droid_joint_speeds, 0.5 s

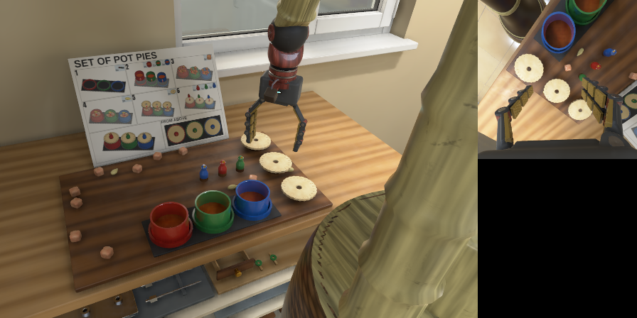R joints 4 27 35 92 0 26 35, 573 -38 141, 0 0 -100, 64 77 0, 108. Torso joints 432. Base. Camera -113 337 651, 74 -31 -59, -34 -94 6

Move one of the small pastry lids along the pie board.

[0.09, 0.35, 0.01, -0.29, 0.00, -0.07, -0.09, 0.19, 0.000, 0.000, 0.000, 0.000]
